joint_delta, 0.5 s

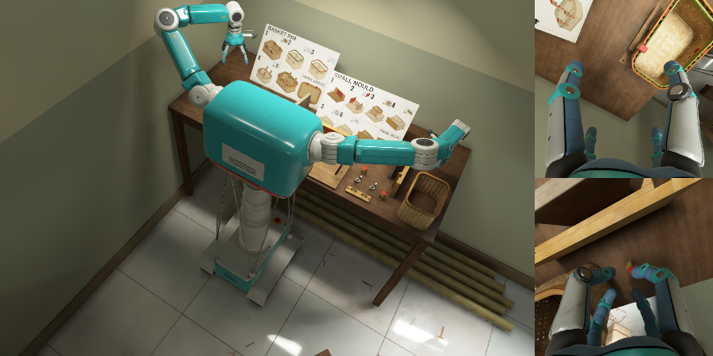R joints 76 92 -93 69 116 -76 57, 425 -627 128, 0 10 -100, 35 -93 -9, 34, tips 0 -24 123, 23 0 123, 0 24 123, -24 0 123. L joints -30 129 48 113 -54 84 -62, 349 360 295, 0 0 -100, -18 -98 0, 126, tips 0 73 123, 73 0 123, 0 -73 123, -73 0 123. Torso joints 418. Base. Camera -940 -532 1461, 53 27 -80, 52 -85 6

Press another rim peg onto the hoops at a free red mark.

R476454466425538534418499t500500500i500500500m500499500r499500500 L500500500500500500499500i500500500
